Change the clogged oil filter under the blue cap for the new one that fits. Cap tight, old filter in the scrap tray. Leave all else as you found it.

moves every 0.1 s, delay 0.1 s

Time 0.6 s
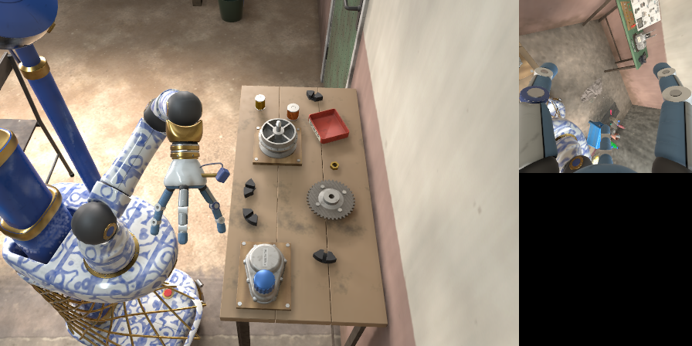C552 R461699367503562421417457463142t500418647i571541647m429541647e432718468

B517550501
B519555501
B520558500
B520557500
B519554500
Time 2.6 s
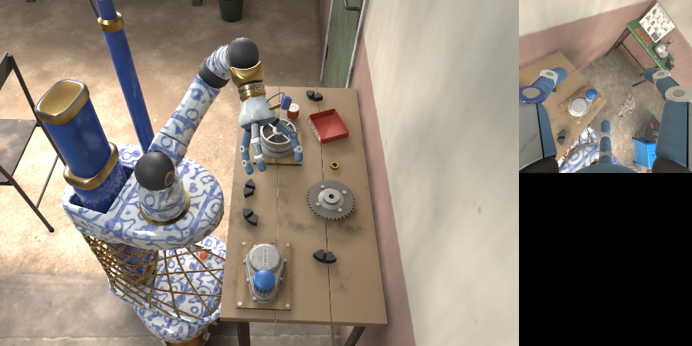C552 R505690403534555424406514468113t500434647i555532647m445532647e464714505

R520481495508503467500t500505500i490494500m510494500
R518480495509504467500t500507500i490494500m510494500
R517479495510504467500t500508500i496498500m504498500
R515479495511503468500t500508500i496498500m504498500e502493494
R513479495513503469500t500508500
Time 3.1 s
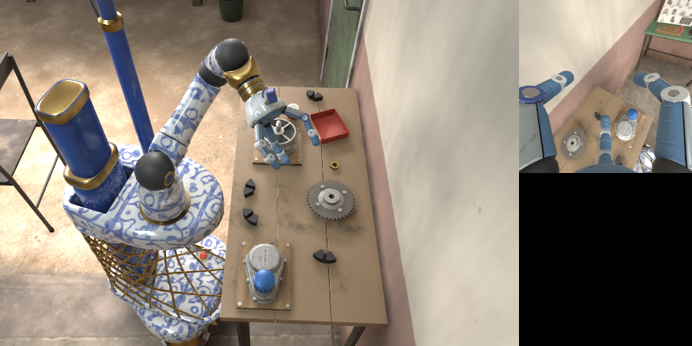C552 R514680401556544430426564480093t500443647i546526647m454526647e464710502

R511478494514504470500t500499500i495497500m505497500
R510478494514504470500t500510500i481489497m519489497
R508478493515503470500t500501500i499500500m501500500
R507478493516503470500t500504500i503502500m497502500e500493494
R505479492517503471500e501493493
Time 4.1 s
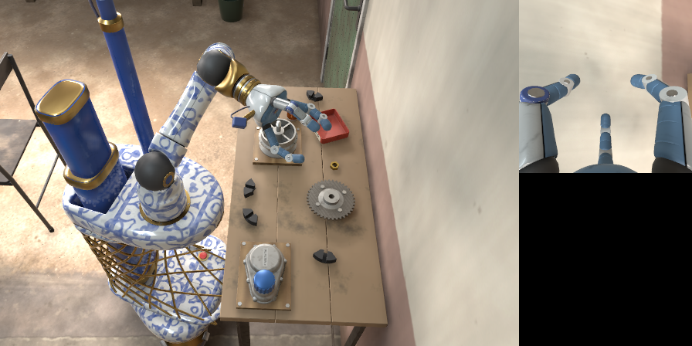C552 R521658393578511439518590540083t500450647i543525647m457525647e464701495

R497483486521502473500e498492494
R496485486521502473500e498492494
R496487484521502474500e498492494
R495488483521502474500e497492494
R494489483522502474500e497492494
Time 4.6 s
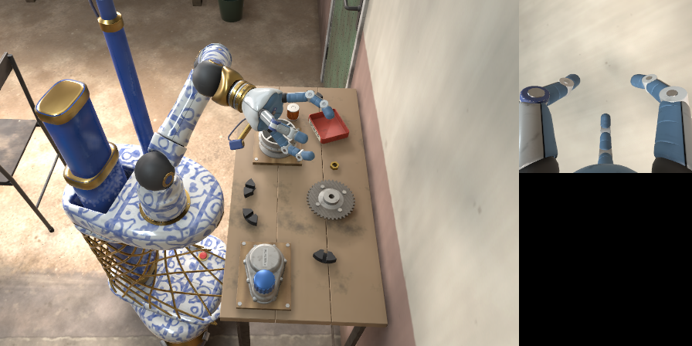C552 R519649384578496437557544569083t500450647i543525647m457525647e462696492

R493491482522502474500e497493494
R492493481522502475500e497492493
R492494480522502475500e496492493
R491496480522502475500e496492493
R491498480523502475500e496492494
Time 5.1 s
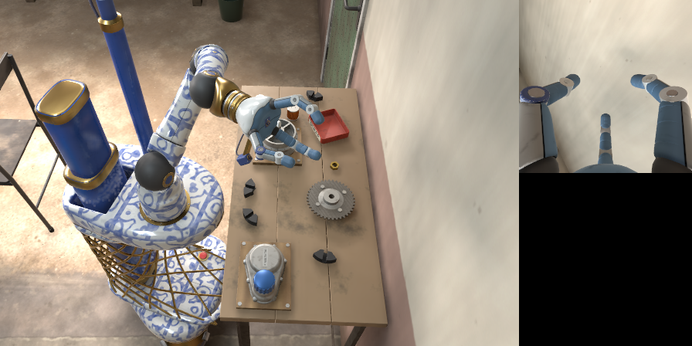C552 R515646375573489433567491574083t500450647i543525647m457525647e460692488

R491501479523502475500e495491493
R492502480521502477500e495492494
R495502487514501485500e497495496
hold
hold
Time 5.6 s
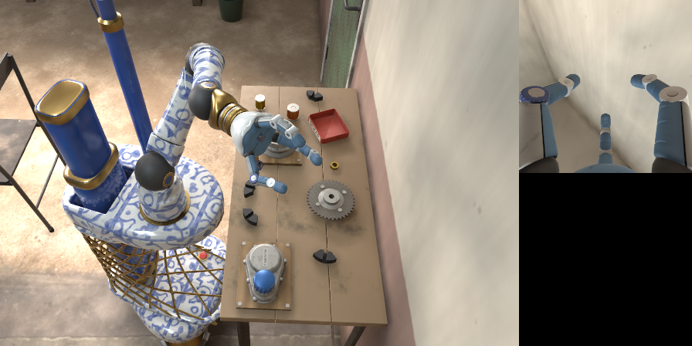C552 R512646367568487428558450564083t500450647i543525647m457525647e459689485

hold
hold
R500499500e485493501
Re470485501
R499499501e463482500
R499499501e463483498
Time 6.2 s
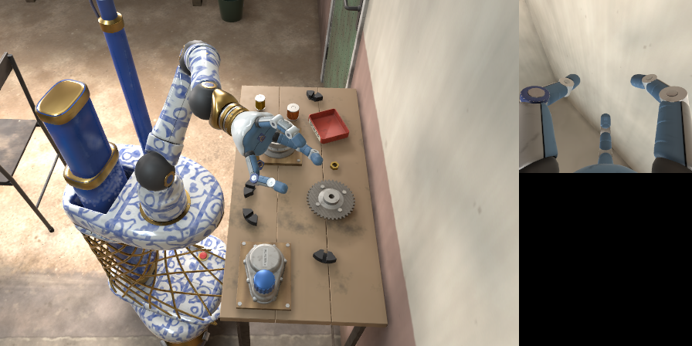C552 R511646367568487428559451564083t500450647i543525647m457525647e449684486

R500499501e465485495
R499500497503501496500e469486492
R495504488512502487500
R492508481520502479500
R491510478523502476500
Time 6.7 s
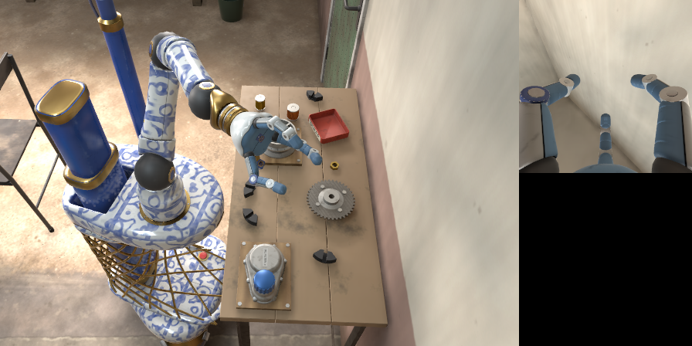C552 R510648364565488425553437557083t500450647i543525647m457525647e435677481

R491511478523503476500
R492514478523504475500
R492516479524504475500e487491483
R492518480523504476500e482490480
R491520480523505476500e480489477
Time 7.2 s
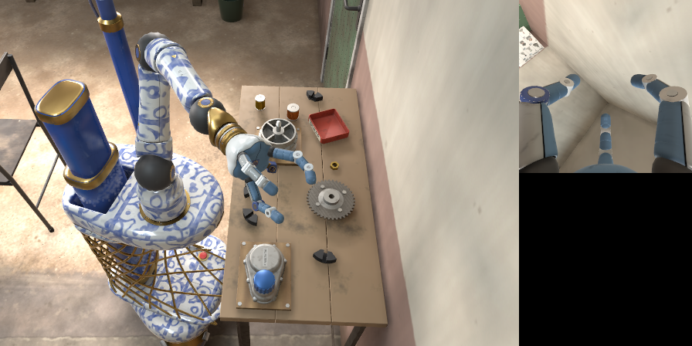C552 R506655352557494418518404520083t500450647i543525647m457525647e428672472

R493524481524506477500
R494526482524507477500
R494528483524507477500
R494529484523508477500
R495531487524508477500
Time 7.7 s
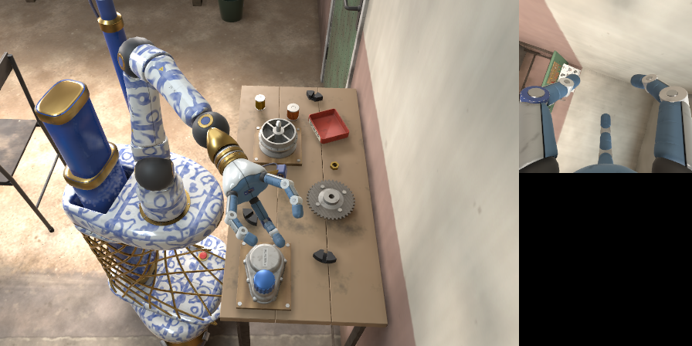C552 R502669342547509412476405478083t500450647i543525647m457525647e424669462

R496532488524509478500
R496534490523510478500
R497536491523511479500
R497537494524512479500
R497538496524513480500
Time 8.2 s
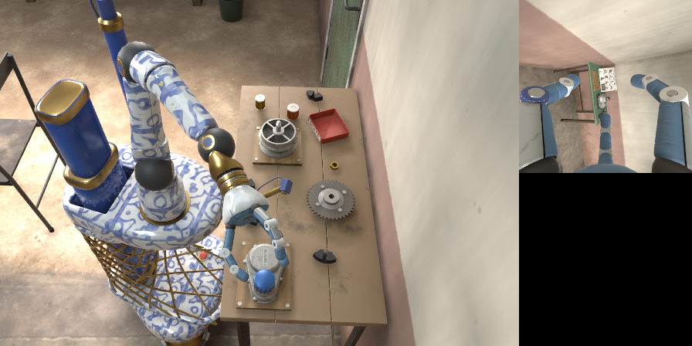C552 R499687337539529413437439452083t500450647i543525647m457525647e425667456

R498539498524513481500
R500539501524514481500
R499541503524515481500
R500541506524517483500
R500541509524517484500
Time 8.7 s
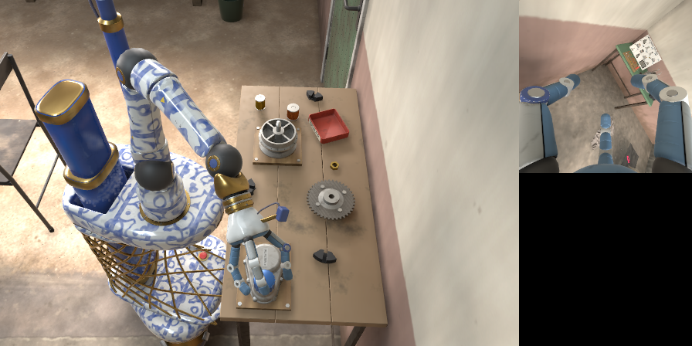C552 R498709338532553421411488456083t500450647i543525647m457525647e427666448

R500541511524518485500
R500541514524519486500
R501540517524520487500
R501539519524521489500
R501538522524521490500
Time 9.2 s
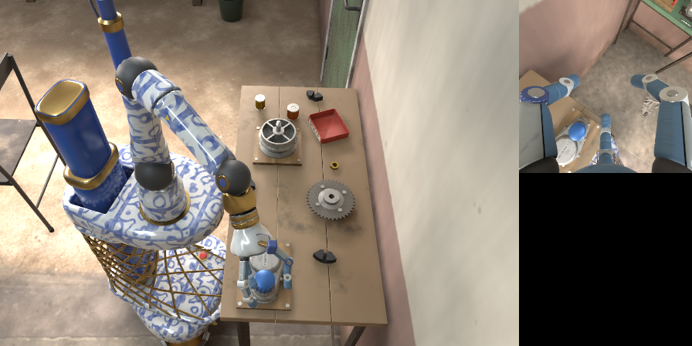C552 R498733347523578442404526497083t500450647i543525647m457525647e428666439

R501537524524522491500
R500532524521520493500
R500520516514513497500
R500510510508508499500
R500506506506505499500
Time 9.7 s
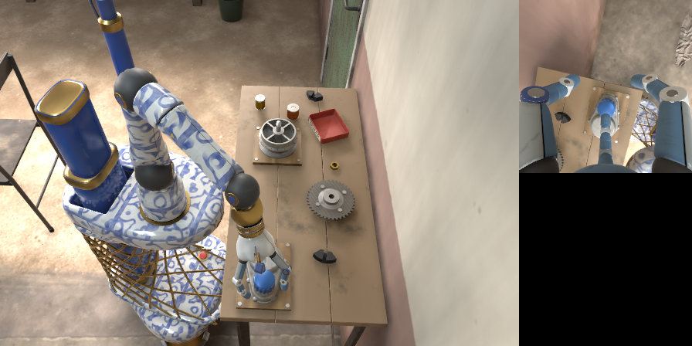C552 R498747357518591461411531532083t500450647i543525647m457525647e429667432

R500506506505504499500
R500506505505504499500e504500500
R500507506505504499500e507500502
R501506507505505499500e507500503
R500506507505505500500e507501503
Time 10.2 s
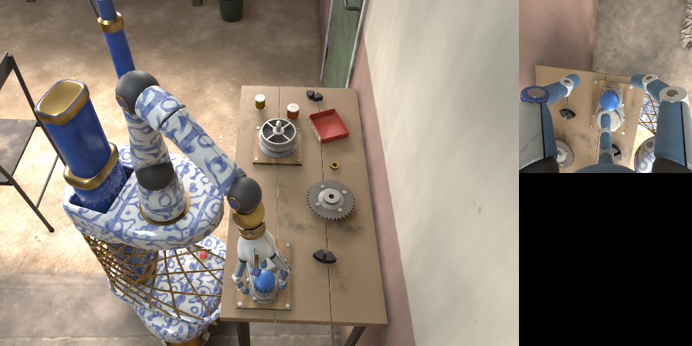C552 R499751360516594469415529544083t500450647i543525647m457525647e431667432

R500506506504505500500e507501503
R500507506504505499500e508501503
R500508509506507500500e511501505
R500510512508508500500e514501506
R500510513508509500500e516502507
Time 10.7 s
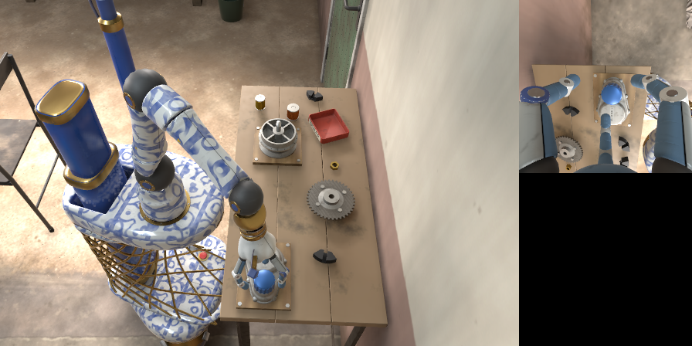C552 R499754364514596476420525554083t500450647i543525647m457525647e436667434

R500510512508509500500e516502507
R500510513509509500500e516503507
R500510514509510501500e517504507
R500509513508509501500e516504507
R500505507e509502505
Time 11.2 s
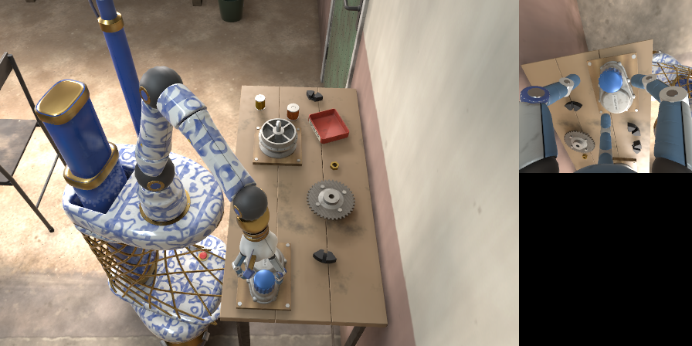C552 R499760372511599489430516570083t500450647i543525647m457525647e444669438

hold
hold
hold
R500510499502500503500t500504500i497498500m503498500
R501521499505500505500t500505500i496497500m504497500
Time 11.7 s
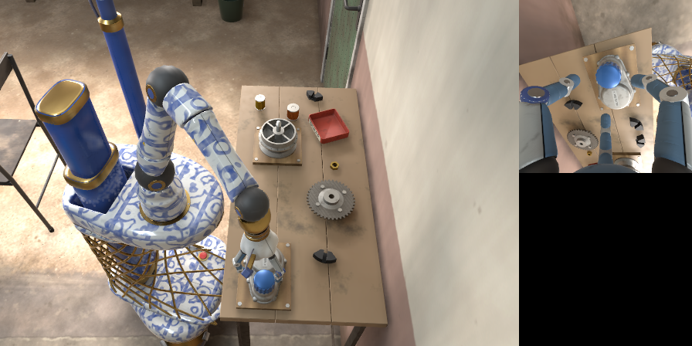C552 R498762373509599492432512572083t500451647i543525647m457525647e447670438

R503534499507500507500t500505500m504497500
R502540498507500507500t500504499i495497499m505497499
R501536499t500512498i485491497m515491497
R500527500501500502500t500504500i496498500m504498500
R499517501t500498501i502502501m498502501
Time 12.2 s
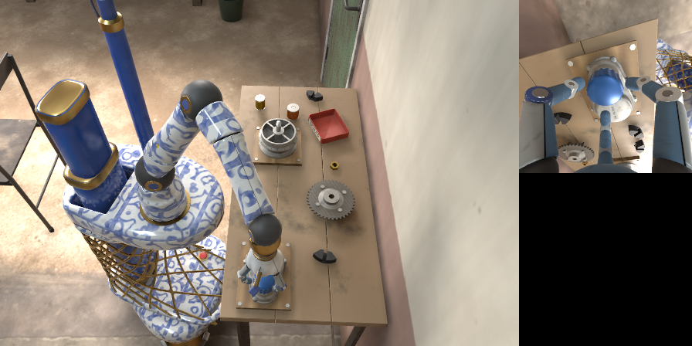C552 R499779373500600500431500572057t500461646i531518645m469518645e464677435

R500512500500500500500t500494501i507505502
Ri505503501
R499501500
Rm499500500
R500500500
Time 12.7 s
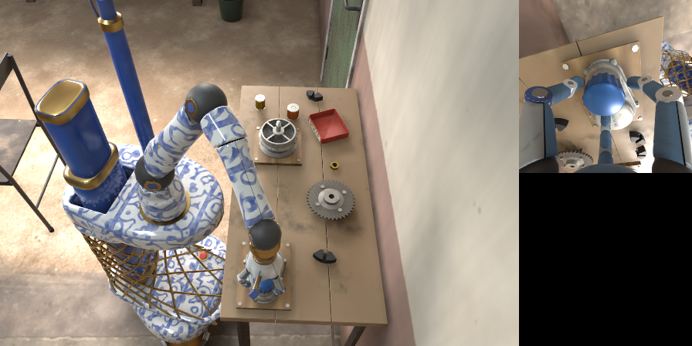C552 R499782373500600500431500572072t500456647i538522647m463522647e466678435

Rt500503500i497498500m502498500
R500500498t500505500i495497500m504497500
R500500497t500505500
Rt500505500i495497500m505498500
Rt500506500i495497500m505498500
R500499499t500506500i495497500m505498500
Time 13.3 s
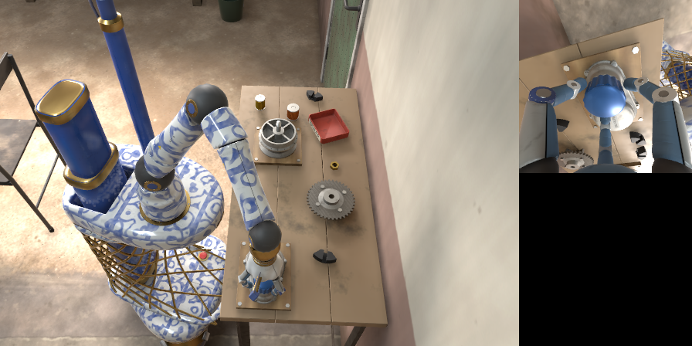C552 R499782372500600500431500572059t500462647i532519647m468519647e466679434

Rt500502500i495497500m504497500
R500500500t500500499i499499500m501499500
Rt500513496i485491494m515491495
Rt500525490i471483485m528483486
Rt500534485i462478476m538478477
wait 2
R500499500500496500500t500531486m536478478
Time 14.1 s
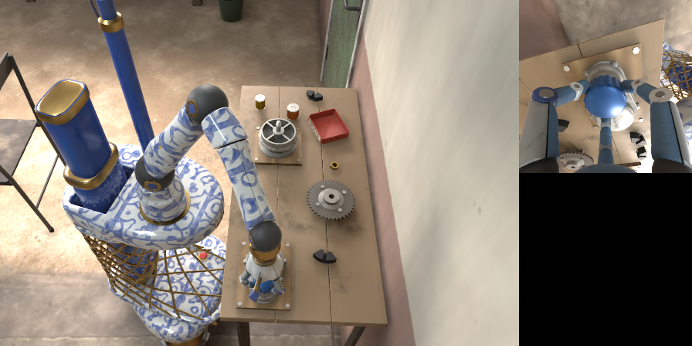C552 R499782372500600500431500572051t500466646i528517646m472517646e466679434

R500498500500490500500
R500498500500484500500
R500498500500478500500i465475478m538481478
R501498501500469500500
R501498501500461499500i468473478m540484478
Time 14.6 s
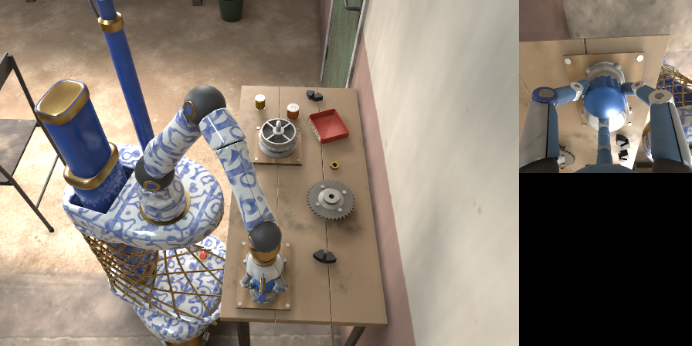C552 R499782371499600500412499547050t500466646i526519646m470514646e464678432

R501498501500452499500
R501497501500446500500
R500497501500443500500
R500497501500443499500
R500497501500443499500
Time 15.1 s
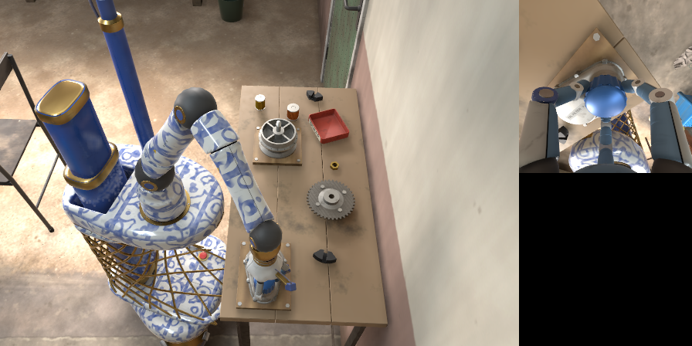C552 R499782372499600500410499456051t500466646i529517647m473517646e459676428

R500497501500444499500
R500497501500444500500
R500496501500443500500t500530487i464475476m536480478
R500496501500443500500
R500496501501443500500
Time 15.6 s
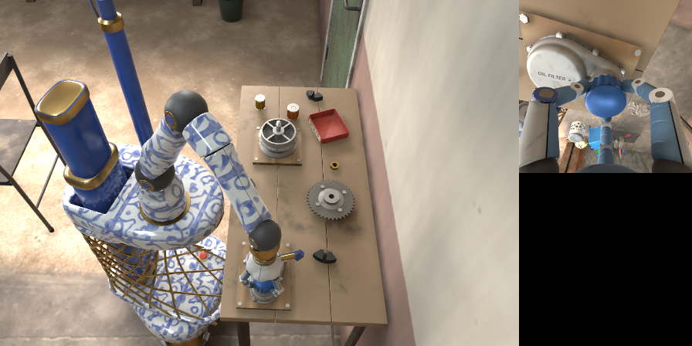C552 R499782372500600499491499400051t500466646i529517647m473517646e455674424

R500496501501443500500
R500496502500443500500
R499495502500443500500
R499495501500443500500
R499495501500443500500
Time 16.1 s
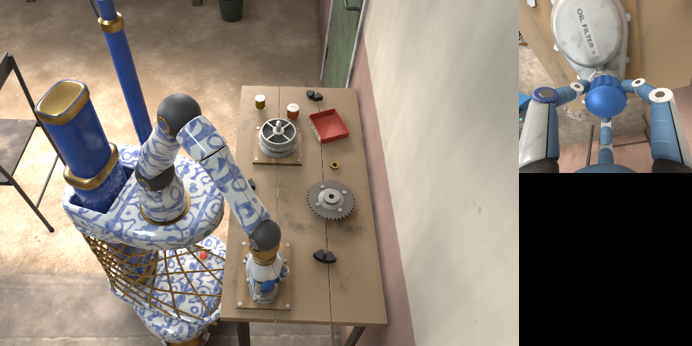C552 R499782372500600500580500441051t500466646i529517647m472517646e452674421

R499495501500444500500
R499495501500444501500
R499495501500443501500
R499494501500443500500
R499494500500443500500
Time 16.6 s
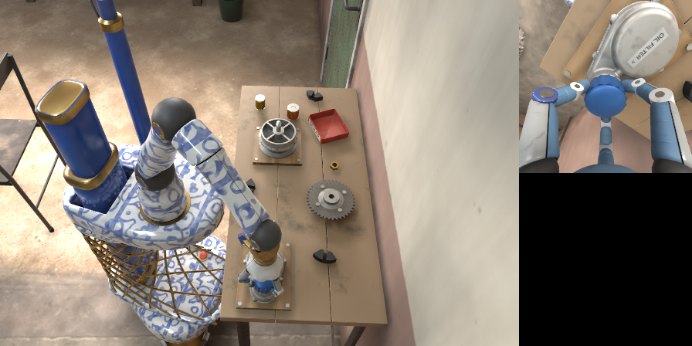C552 R499782372500600500593500538051t500466646i529517647m472517646e449674417

R499494500500444500500
R499494500500444500500
R499494500499444500500
R499494500499443500500
R499493500499443500500
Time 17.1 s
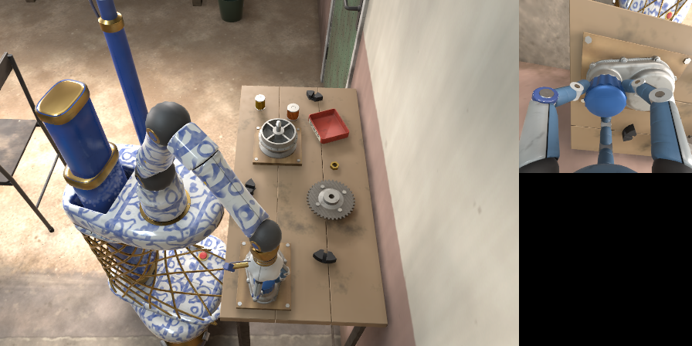C552 R499782372500600500517500599051t500466646i529517647m472517646e446674414

R499493500500443500500
R499493499500444500500t500531486i462478476m535478477
R500493499499445500500
R500493500499455499500e490500494
R500493500500468499500e482502484
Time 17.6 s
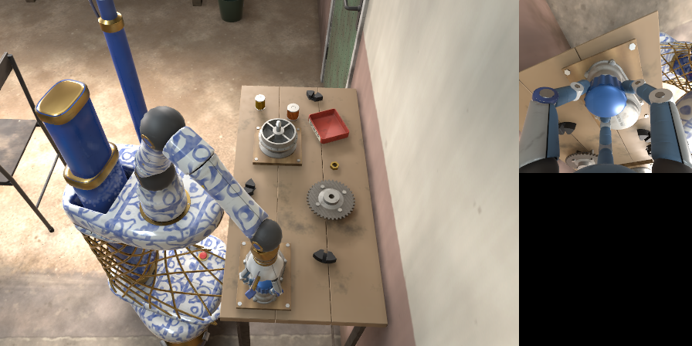C552 R499782372499600500429499571051t500466646i528518647m472516646e443674411

R500493499500482499500e484502485
Re491500494
hold
hold
R500495500t500524491i471481485m529484485
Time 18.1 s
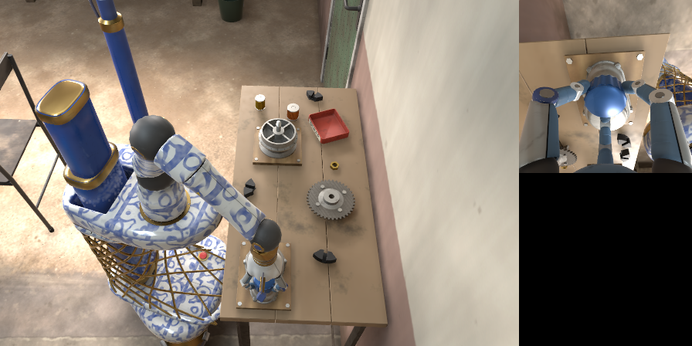C552 R499782372500600500419499558051t500466646i527519647m471516646e440675406

R501497500t500508498i489493497m511494497
Rt500499500i501500500m499500500e498500499
Rt500499500i501500500m499500500
R500498500t500498500i501500500m499500500
R500499500500502500500t500497500i501500500m499500500
R499500500500511500500t500494500i505502499m495502499e499501499
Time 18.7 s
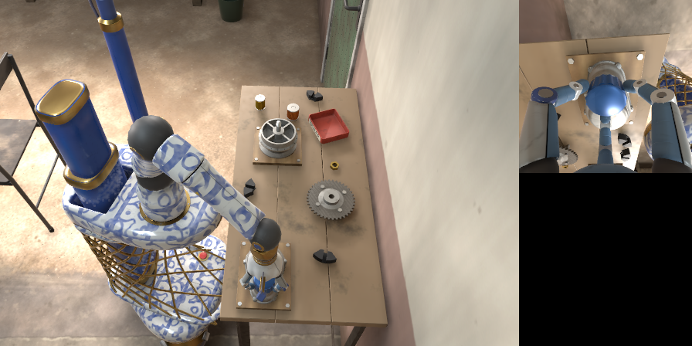C552 R499782372500600500419500559057t500464646i530521647m468518647e439675406

R499500500500523500500i507502499m495503499
R499500500500539500500i506501499
R500500501500551500500i503499500m498502500
R500500501501556500500i500499500m500501500
R499500500501558500500
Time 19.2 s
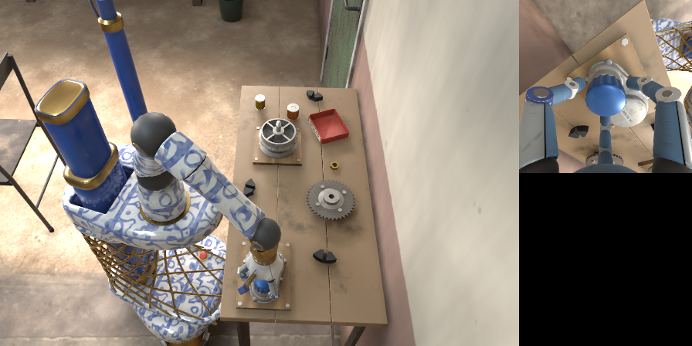C552 R499782372500600500478500598067t500459646i537521647m464521646e441675408

R499500499500557500500
R500500500500557500500
R500499501500557500500
R500499501500558500500
R499500501501558500500
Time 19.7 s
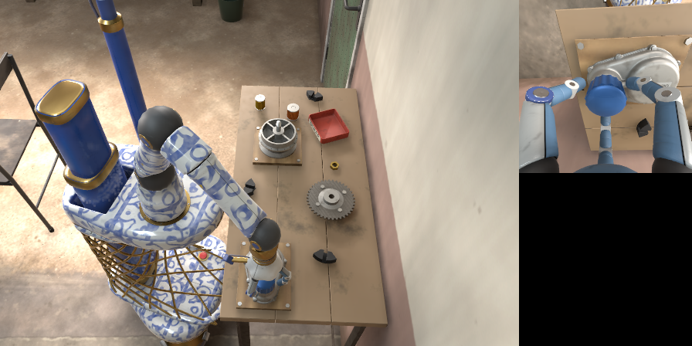C552 R499782372500600500573500569067t500459646i536521647m464521646e444674413

R499500500501557500500
R500500500500557500500
R500500501500557500500
R500500501500558500500
R500499500500557500500
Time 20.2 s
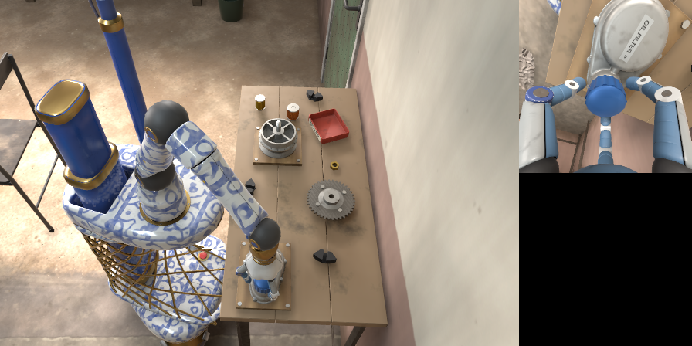C552 R499782372500600500596500472067t500459646i536521647m464521646e447674416

R500499500500558500500
R500500500501558500500
R500500500500557500500
R501500500500556500500
R501500501500557499500
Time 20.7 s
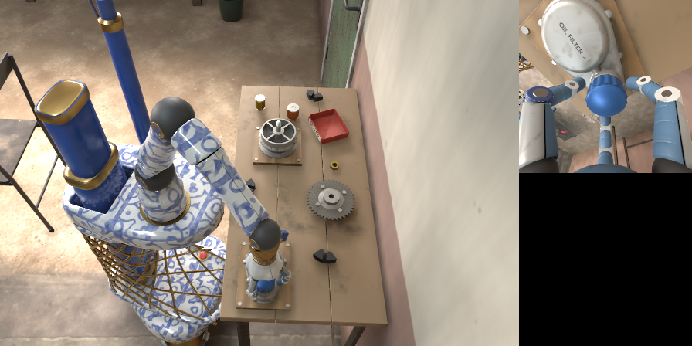C552 R499782372499600500525500403067t500459646i536521647m464521646e450674419

R500500500500557500500
R500500500500557500500
R501500500500557500500
R501500500500557500500
R500499500500557500500
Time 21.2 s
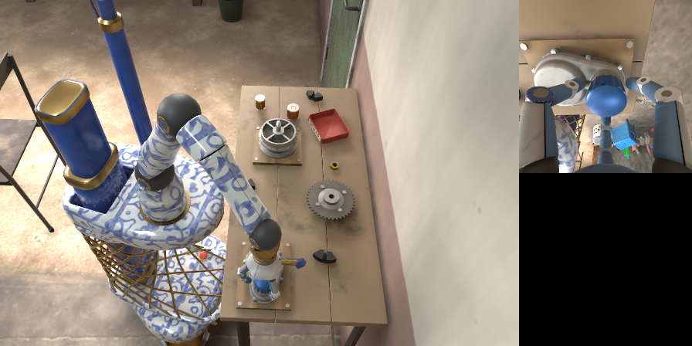C552 R499782372500600500429500429067t500459646i536521647m464521646e453674422

R500499500500558500500
R500500500500558500500
R500500499500557500500
R500500499500558500500
R500500499500557500500
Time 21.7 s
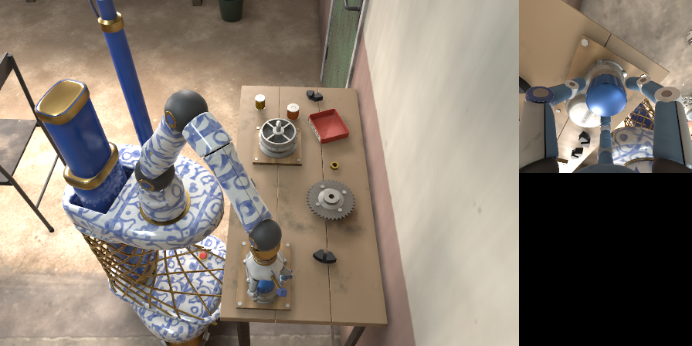C552 R499782372500600500403500526067t500459646i536521647m464521646e456675425

R500500500500555500500
R499500500500545500500e511504511
R499501500500533501500e521508518
R500501500500517501500e519508516
hold
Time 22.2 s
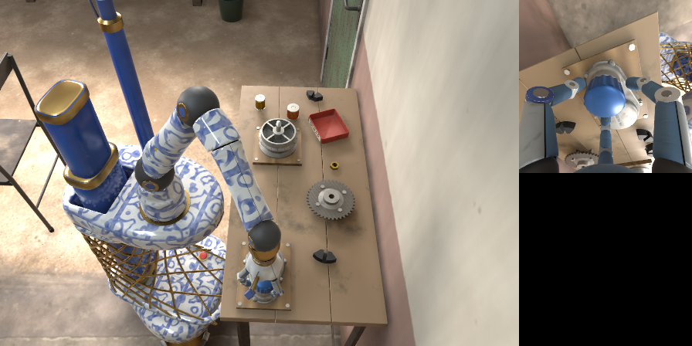C552 R499782372500600500444500583067t500459646i536521647m464521646e464677432

hold
R499499500500500500500
hold
R500500500
Rt500502500i498498500m502498500
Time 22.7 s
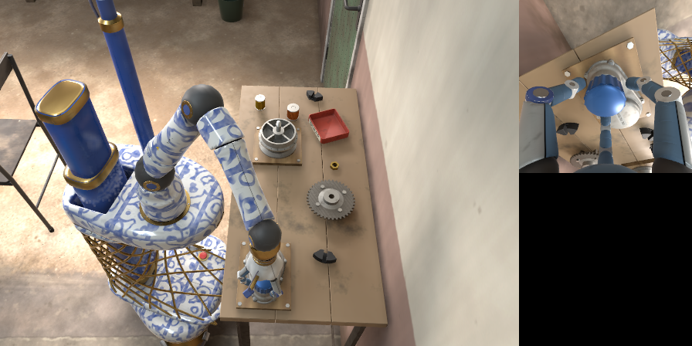C552 R499782372500600500444500583067t500459646i536521647m464521646e464678432

Rt500504500i496497500m504497500
Ri496497500
Rt500504500i496497500m504498500
Rt500504500i495498500m504498500
Rt500504500i495498500m504498500
